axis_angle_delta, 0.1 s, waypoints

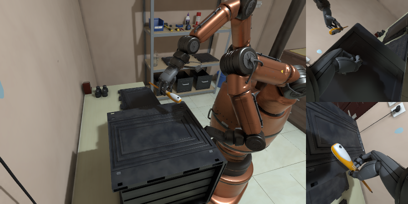R 558 30 398, 8 -13 -99, 87 49 1, 15, tips 14 24 105, 20 52 105, 5 53 106, -9 36 47. L 426 169 210, 44 -36 -82, -63 53 -57, 0, tips 29 -54 86, 17 -36 53, 5 -33 54, -8 -32 49. Camera 776 612 788, -21 -78 -59, -97 26 1

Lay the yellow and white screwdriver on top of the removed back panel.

right position: -1.5 -9.4 0.3; rotation: 0.00 -0.01 -1.00 4.3; gripper: 0.0; thumb: 0.0 1.7 -0.5; index: -0.1 -0.7 -0.2; middle: 0.0 -0.8 -0.3; ring: 0.0 -0.1 0.1
left position: 3.2 0.0 0.1; rotation: 0.04 0.87 0.50 0.2; thumb: 0.0 0.0 0.0; index: -0.1 0.0 0.0; middle: 0.0 0.0 0.0; ring: 0.0 0.0 0.0
